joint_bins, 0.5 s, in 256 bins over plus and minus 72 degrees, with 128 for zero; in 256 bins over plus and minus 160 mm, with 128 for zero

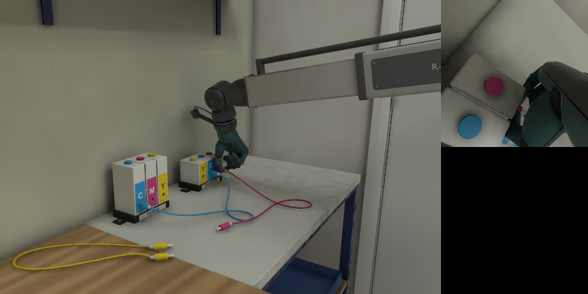R joints -19 80 248 -15 -82 97, 742 216 30, -12 36 -93, 24 -90 -38, 0, tips 16 38 104, 19 58 103, 7 33 70, -8 29 64, -17 31 57. Torso joints 689. Base. Camera -106 859 378, 78 -58 -24, -60 -80 0

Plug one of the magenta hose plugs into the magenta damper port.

128 128 138 128 125 130 0 125 116 136 125 139 137 128 128 128 128 128 128 128 128 128 128 128 128 128
